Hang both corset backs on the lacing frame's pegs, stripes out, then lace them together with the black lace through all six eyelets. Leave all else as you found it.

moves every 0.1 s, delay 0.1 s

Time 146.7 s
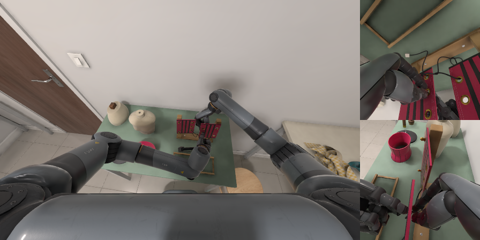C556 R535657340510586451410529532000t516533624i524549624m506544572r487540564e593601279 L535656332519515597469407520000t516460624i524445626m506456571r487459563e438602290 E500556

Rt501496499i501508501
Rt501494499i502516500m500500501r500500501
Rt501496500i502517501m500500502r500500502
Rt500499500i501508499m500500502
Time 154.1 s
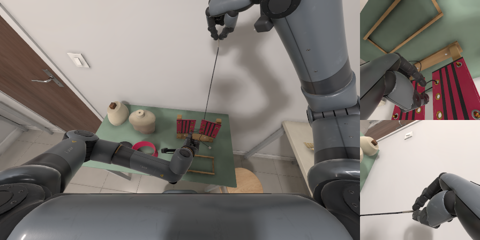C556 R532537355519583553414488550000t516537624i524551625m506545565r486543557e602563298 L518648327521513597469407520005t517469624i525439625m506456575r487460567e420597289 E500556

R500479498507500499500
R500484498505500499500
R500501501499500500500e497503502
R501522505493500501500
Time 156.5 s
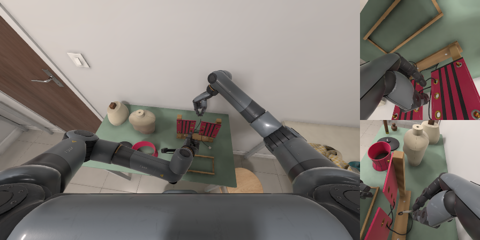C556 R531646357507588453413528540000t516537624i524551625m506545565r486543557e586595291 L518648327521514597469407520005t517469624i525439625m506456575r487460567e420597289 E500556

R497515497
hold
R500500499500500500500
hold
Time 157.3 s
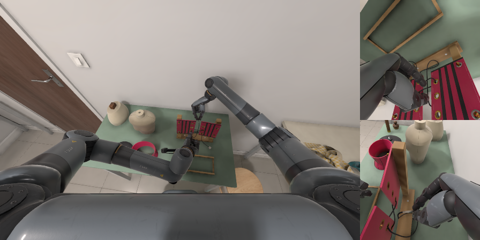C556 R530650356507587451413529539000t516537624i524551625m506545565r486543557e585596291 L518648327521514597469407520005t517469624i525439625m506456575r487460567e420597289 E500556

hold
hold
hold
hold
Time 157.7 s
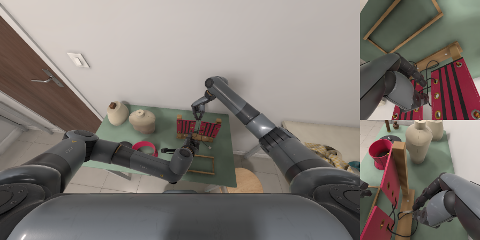C556 R530650356507587451413529539000t516537624i524551625m506545565r486543557e585596291 L518648327521514597469407520005t517469624i525439625m506456575r487460567e420597289 E500556

hold
hold
hold
hold
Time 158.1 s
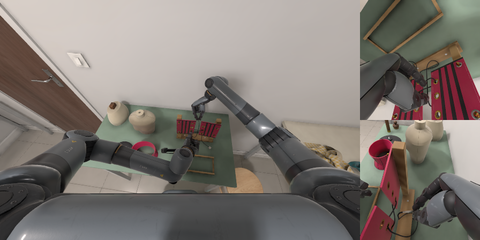C556 R530650356507587451413529539000t516537624i524551625m506545565r486543557e585596291 L518648327521514597469407520005t517469624i525439625m506456575r487460567e420597289 E500556

Rt503507497
R500500500500501500500
R500500496500503500500
R499500492501505500500
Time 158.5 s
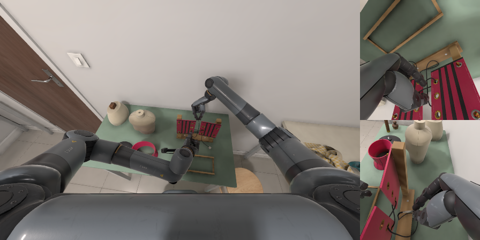C556 R530650355506587451413529541000t517538623i524551625m506545565r486543557e585596290 L518648327521514597469407520005t517469624i525439625m506456575r487460567e420597289 E500556

R498500487502508500500
R498499484502510499500 L500500500
R498499484501509499500 L504501506
R498500486501507500500 L508501513
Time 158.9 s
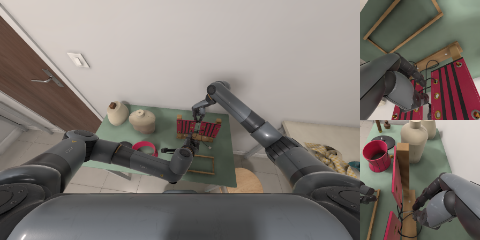C556 R529650350500588453420528552000t517537623i524551625m506545565r486543557e591600283 L519648329521514597469407520005t517469624i525439625m506456575r487460567e421597290 E500556

R499501489 L511501515
R498500491 L511501515
R499500494 L511500512
L510500509
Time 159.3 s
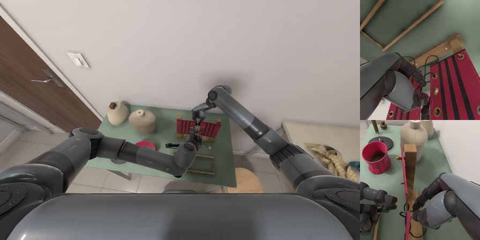C556 R528650345499588453421528555000t517537623i524551625m506545565r486543557e593602278 L523649334520513597469407519005t517469624i525439625m506456575r487460567e425597292 E500556

L508500507
L507500506
L507500505
L506500504
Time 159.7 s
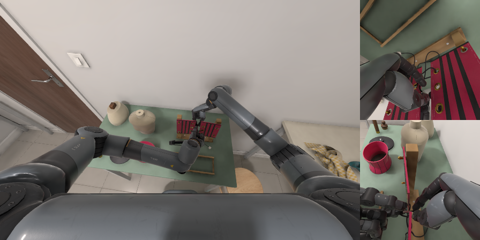C556 R529650345499588453421528555000t517537623i524551625m506545565r486543557e593602279 L527649337521514597469407520005t517469624i525439625m506456575r487460567e429597293 E500556

L503500503
hold
hold
hold
hold
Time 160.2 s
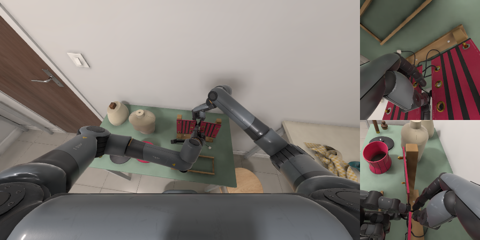C556 R529650345499588453421528555000t517537623i524551625m506545565r486543557e593602279 L528649338521514597469407520005t517469624i525439625m506456575r487460567e429597293 E500556

L501500499t500495500i499506500
hold
L501500500t500495500i499507499
Lt500495500i499507499
Lt500496500i499506499
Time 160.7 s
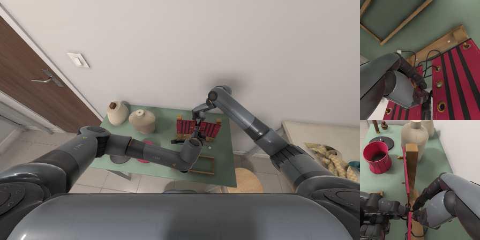C556 R529650345499588453421528555000t517538623i524551625m506545565r486543557e593602279 L528649338521514597469407520000t517463624i524446625m506456575r487460567e430597293 E500556

Lt500499500i500503500
Lt501496499i500504499m500500499r500500498
Li500505499m500500498
Lm500500497r500500497
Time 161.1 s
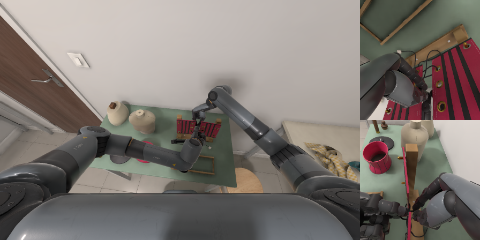C556 R529650345499588453421528555000t517538623i524551625m506545565r486543557e593602279 L528649338521514597469407520000t517463624i524447626m506456574r487460566e430597293 E500556

Lt501495499
hold
hold
Rt502503499i500497499 Lt501494499i500505499m500500499r500500499
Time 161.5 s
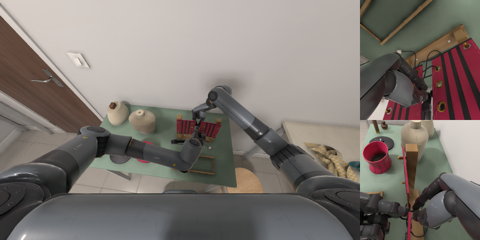C556 R529650345499588453421528555000t517538623i524551625m506545565r486543557e593602279 L528649338521514597469407520000t516463624i524449625m506456572r487460564e430597293 E500556

Rt500499500i500499500
Ri500501500
Rt500499500i500501500
Rt500498500i500502500
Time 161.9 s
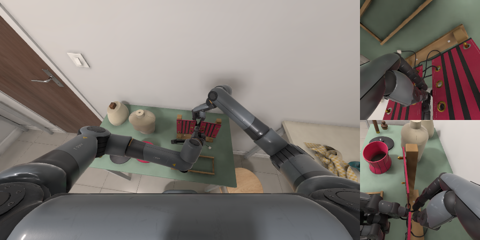C556 R529650345499588453421528555000t516536623i524553625m506545565r486543557e593602279 L528649338521514597469407520000t516462624i524448625m506456571r487460563e430597293 E500556

Rt500497500i500503500
Rt501494500i501508500m500499504r500499503
Rt501496500m500500506r500499505
Rt500499500m500500506r500499505
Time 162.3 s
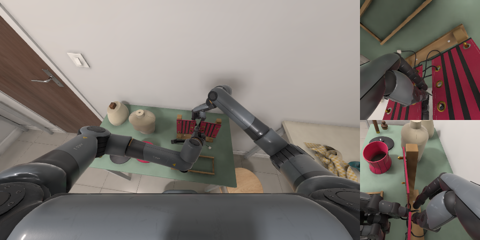C556 R528650345499588453421528555004t517531623i525559625m506544568r487542560e593602279 L528649338521514597469407520000t516462624i524448625m506456571r487460563e430597293 E500556

Rm500500506r500499505
Rr500499504
Rm500499503r500499504
R500500503 L499500495
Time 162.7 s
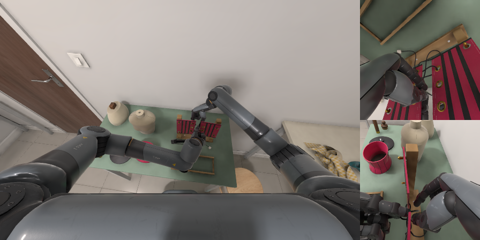C556 R529650345499588453421528555004t516532623i525561625m506544574r487540566e593602279 L528649338521514597469407520000t516462624i524448625m506456571r487460563e430597293 E500556

R499500509m500500501 L498500486
R496500510499496500500 L494501481e494501497
R490502507499492500500 L487502480501500500500
R485502503499489500500 L482503484
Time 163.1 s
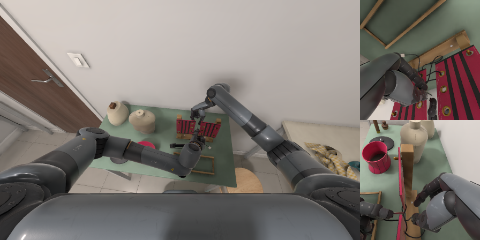C556 R527650349501588452418528550004t516532623i525561625m506544575r487540567e589601283 L525649331521513597469407519000t516462624i524448625m506456571r487460563e427598292 E500556

R484502501499488500500 L481504490502501500500
R486502500499489501500 L485504496
R490502500499492501500 L493502499
R495501500499496500500
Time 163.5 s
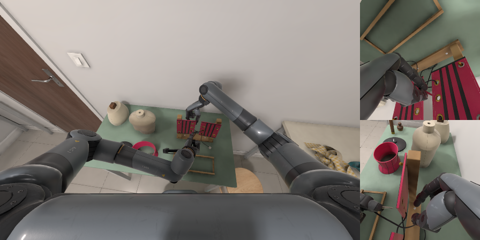C556 R522651349508587451411529536004t516532623i525561625m506544575r487540567e584599289 L520651328522511597470406518000t516462624i524448625m506456571r487460563e422597290 E500556

hold
hold
R500500500500500500500
hold
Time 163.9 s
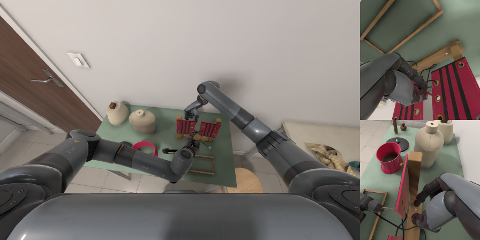C556 R521651349509587451411529535004t516532623i525561625m506544575r487540567e583599289 L519651328522511597470406518000t516462624i524448625m506456571r487460563e422597290 E500556

hold
R499500496 L500500506501498500500
R499500492 L500500512
R499500493 L500500513500498500500
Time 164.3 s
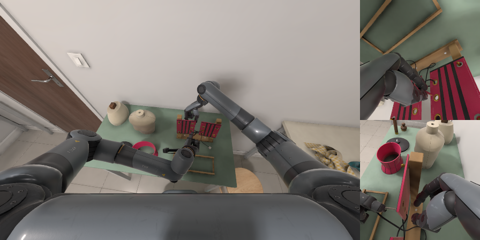C556 R520651347509587451411529535004t516532623i525561625m506544575r487540567e584599288 L519651331520511597469406516000t516462624i524448625m506456571r487460563e422597290 E500556

R499500495 L500500511500499500500
R499500496 L501500509
R500500496 L501500509
L501500509
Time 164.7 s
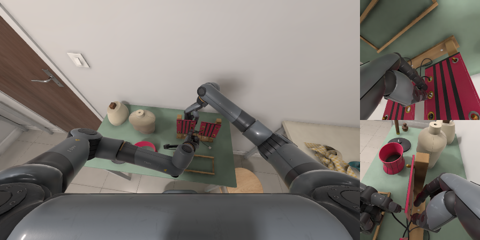C556 R520651346509587451411529535004t516532623i525561625m506544575r487540567e585600287 L519651335519511598469406516000t516462624i524448625m506456571r487460563e423597291 E500556

L500500508
L500500505
hold
hold
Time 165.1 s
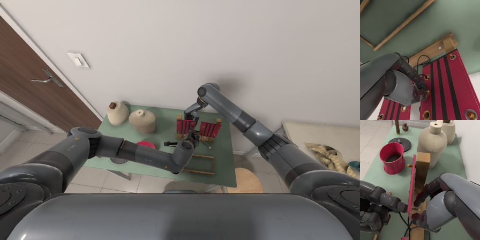C556 R520651345509587451411529535004t516532623i525561625m506544575r487540567e585600287 L519651338519511598469406516000t516462624i524448625m506456571r487460563e423596292 E500556

hold
Ri500498500
Rt500503501i499495500
hold
R499500500t500504500i499494500
Rt500506500i499494500
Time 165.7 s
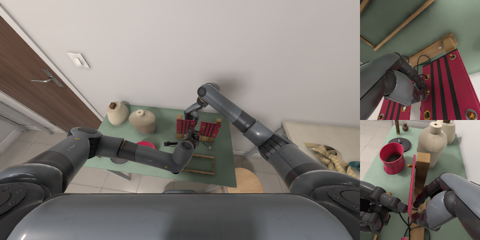C556 R520651345509587451411529535000t516534624i524557625m506544575r487540567e584600287 L519651338519511598469406516000t516462624i524448625m506456571r487460563e423596292 E500556

Rt500506500i499494500
hold
Rt501502499i500495498
Rt501503498m500500498r500500498
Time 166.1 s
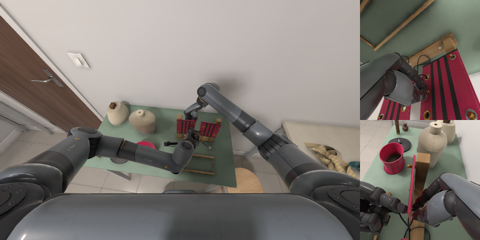C556 R520651345509587451411529535000t516537625i524552626m506544575r487540567e584600287 L519651338519511598469406516000t516462624i524448625m506456571r487460563e423596292 E500556

Rm500500497r500500497
hold
Ri500499500m500500498
hold
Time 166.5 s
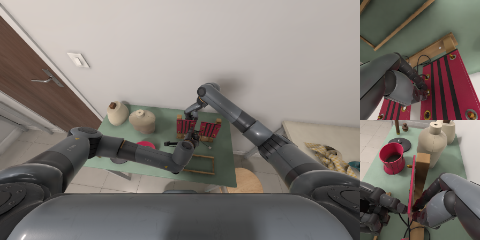C556 R520651345509587451411529535000t516535624i524550625m506544572r487540564e584600287 L520651338519511598469406516000t516462624i524448625m506456571r487460563e423596292 E500556

hold
hold
hold
Rt501506498i500496498r500500499
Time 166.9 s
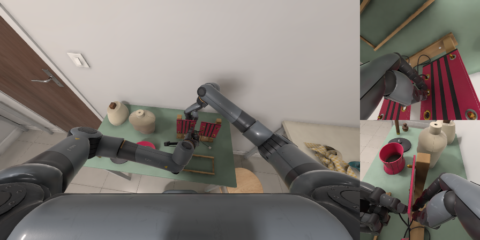C556 R520651345509587451411529535000t516536624i524552625m506544571r487540564e584600287 L520651338519511598469406516000t516462624i524448625m506456571r487460563e423596292 E500556

Rt501509498i499493498m500500498r500501498
Rm500500497r500500497
R500499500i499492497m500500497r500500497
Rm500500497r500500497
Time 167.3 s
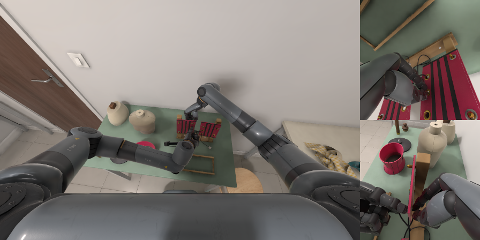C556 R520651345509587451411529535000t516538623i524553626m506544569r487541561e584600287 L519651338519511598469406516000t516462624i524448625m506456571r487460563e423596292 E500556

Rt502507498m500500497
hold
Rm500501498r500501498 Lt501497499i500502499m500500501r500500501
Lt501502499i500496500m500500503r500500503
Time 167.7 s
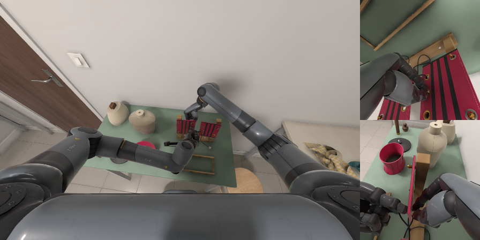C556 R520651345509587451411529535000t516538624i524552625m506544566r487541559e584600287 L520651338519511598469406516000t516462624i524448625m506456571r487460563e423596292 E500556

Lt501506499i501492500m500500504r500500504
Lt501506499i501491499
hold
Lt500502500i500497500
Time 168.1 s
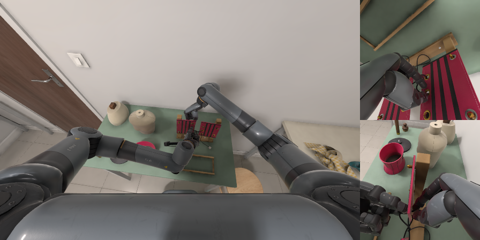C556 R520651345509587451411529535000t516538623i524552625m506545565r487542557e584600287 L519651338519511598469406516003t517467623i525440625m506456575r487460567e423596292 E500556

hold
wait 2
L500500499
L498500492
R500500501 L495498484
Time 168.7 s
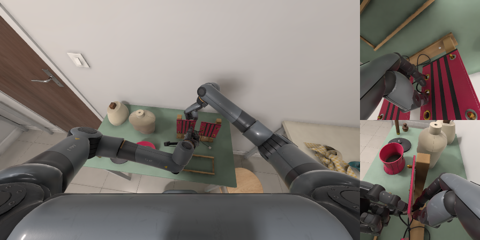C556 R520651345509587451411529535000t516538623i524552625m506545565r487542557e584600287 L519651337519511598469406516005t517469623i525438625m506456575r487460567e423596291 E500556

R501500507 L493493479
R502499515501500500500 L493488479499501500500
R502496521503502499500 L497484485498501500500
R503490525506503499500 L503482492498501500500
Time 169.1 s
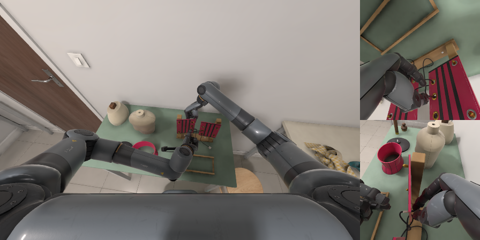C556 R521651350509587452411529535000t516538623i524552625m506545565r487542557e582598290 L517647329520512597469406518005t517469623i525438625m506456575r487460567e419596290 E500556

R505481525510503499500 L504488497
R505470523512503499500 L503495499
R504458517513502498500
R502449512513501498500
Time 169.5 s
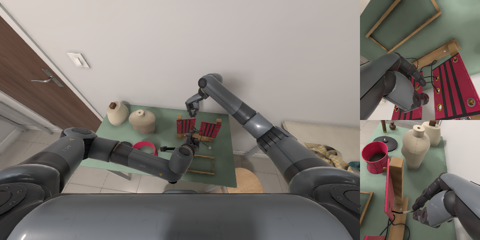C556 R522641360509593464413525543000t516538623i524552625m506545565r487542557e584594292 L518643327521513597470407519005t517469623i525438625m506456575r487460567e419595290 E500556

R502446509513500498500
R502446505511500499500 L499500500499500500500
R502446501509500499500
R502446497507500499500
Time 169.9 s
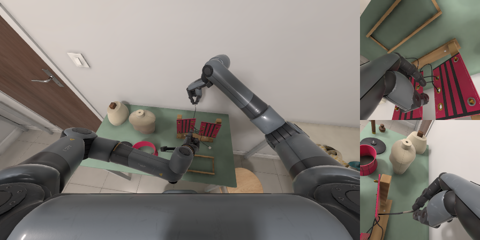C556 R523618364510598482414518548000t516538623i524552625m506545565r487542557e590589294 L518643327521514597469407520005t517469623i525438625m506456575r487460567e419595290 E500556

R502446494506500499500
R501445493506499499500 L500500500
R501446493509500499500
R501446492512500498500
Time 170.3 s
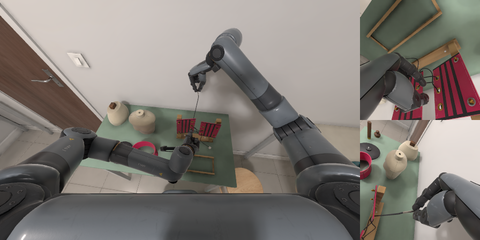C556 R524594362512599493414514549000t516538623i524552625m506545565r487542557e593582296 L518643327521514597470407520005t517469623i525438625m506456575r487460567e419595291 E500556

R501446491514500498500
R501447491515500498500t503507498m500500499r500501500
R501447491516500498500
R501447492516500498500
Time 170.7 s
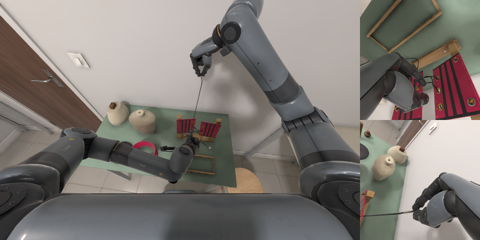C556 R524571360515598514414505551000t516538623i524552625m506545564r487542557e595575299 L518643327521514597469407520005t517469623i525438625m506456575r487460567e419595291 E500556

R501453493515500498500
R500460494512500498500
R500469495510500498500
R500475496508500499500
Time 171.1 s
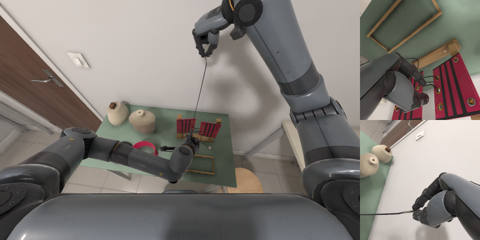C556 R525552357517592534414497552000t516538623i524552625m506545564r486543557e596567301 L518643327521514597469407520005t517469623i525438625m506456575r487460567e419595291 E500556

R501478497507500499500
R501482498505500499500
R500500501500500500500
R499520505494500501500
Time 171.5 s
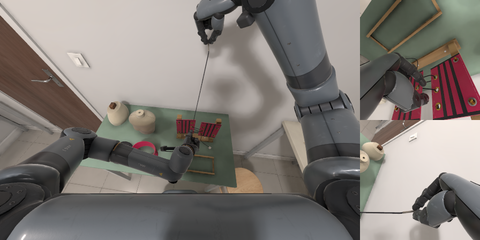C556 R525543356519589542414494551000t516538623i524552625m506545564r486543557e596564302 L518643327521514597469407520005t517469623i525438625m506456575r487460567e419595291 E500556

R499538508488500502500
R500548511485500502500
R500552511484500502500
R499552510483500502500
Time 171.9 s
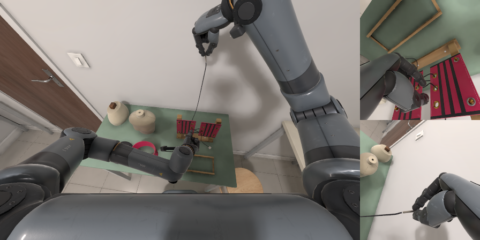C556 R525561360516595525414501552000t516538623i524552625m506545564r486543557e596572299 L518643327521514597470407520005t517469623i525438625m506456575r487460567e419595290 E500556

R499552507484500502500
R499552506484500502500
R499553505484500502500
R498553505484500503500
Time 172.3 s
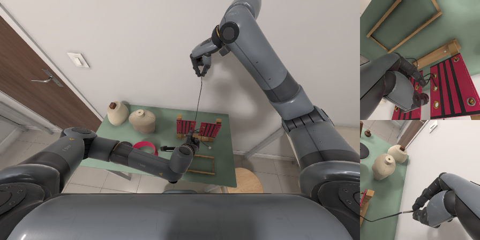C556 R524584362514599501414511550000t516538623i524552625m506545564r486543557e593580298 L518643327521514597469407520005t517469623i525438625m506456575r487460567e419595291 E500556

R500554503485500502500
R502553500486500502500
R505553497487500502500
R507552494488500502500
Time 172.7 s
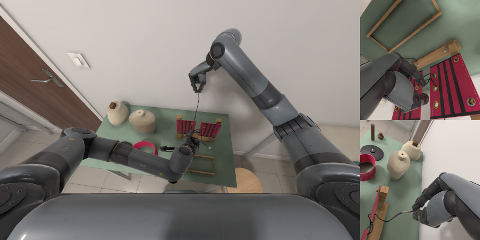C556 R524607362510597478414519547000t516538623i524552625m506545564r486543557e591586295 L518643327521514597469407520005t517469623i525438625m506456575r487460567e419595290 E500556

R508552493489500501500
R508551493489500501500
R508552493489500502500
R507549494489500502500
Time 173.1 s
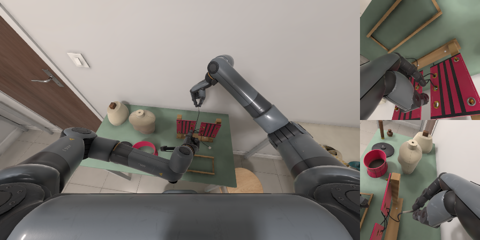C556 R528629359508592462413526543000t516538623i524552625m506545564r486543557e589592292 L518643327521514597470407520005t517469623i525438625m506456575r487460567e419595291 E500556

R506540495491500501500
R504527496494500500500
R502514497
hold
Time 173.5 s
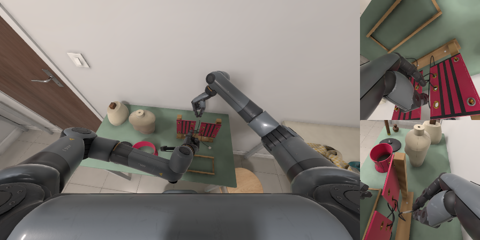C556 R530645356507587451413530539000t516538623i524552625m506545564r486543557e586595291 L518643327521514597470407520005t517469623i525438625m506456575r487460567e419595290 E500556

hold
hold
hold
hold
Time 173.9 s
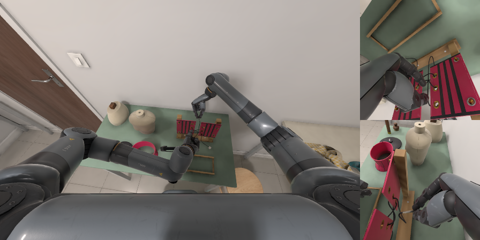C556 R530645356507587451413529539000t516538623i524552625m506545564r486543557e586595291 L518643327521514597469407520005t517469623i525438625m506456575r487460567e419595291 E500556

hold
hold
hold
hold
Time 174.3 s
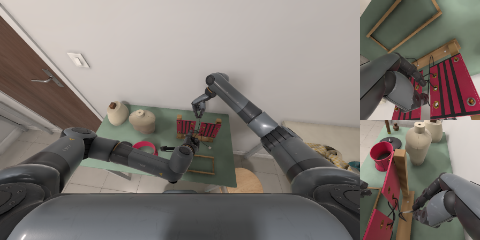C556 R530645356507587451413529539000t516538623i524552625m506545564r486543557e586595291 L518643327521514597469407520005t517469623i525438625m506456575r487460567e419595290 E500556

Rt504507497
hold
hold
hold
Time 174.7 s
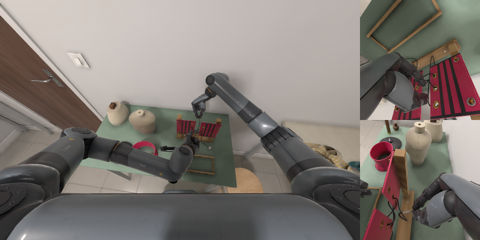C556 R530645356507587451413529539000t517538623i524552625m506545564r486543557e586595291 L518643327521514597469407520005t517469623i525438625m506456575r487460567e419595290 E500556

hold
hold
R499500496501503500500
R498500491501507500500
